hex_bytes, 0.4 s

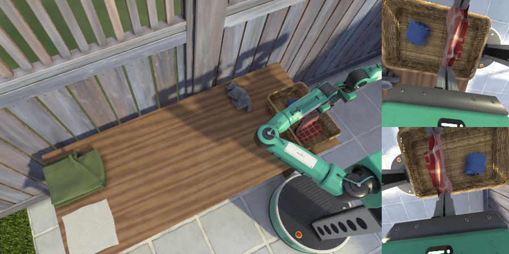R 801 1275 766, -12 99 -8, -43 2 90, 2. L 677 1274 711, 12 99 5, 44 -1 -90, 3. Base. Camera 2326, 1 90 43, 100 -1 0

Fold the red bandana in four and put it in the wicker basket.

7D4966963800800800FFF7D469395A800800800FAD800800800
